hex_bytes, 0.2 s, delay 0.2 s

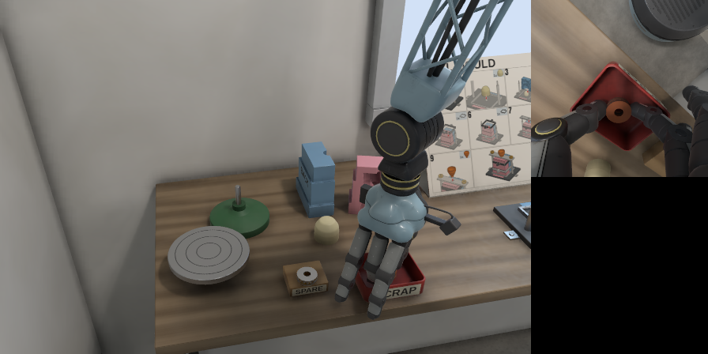R 202 608 648, 0 100 0, -66 0 -75, 30, tips 0 -29 175, 30 95 176, 0 24 178, -30 100 175. Camera 639, -1 53 85, 100 2 0

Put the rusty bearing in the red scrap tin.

800800800800800800C828007EA8018008137F580080D805800800800
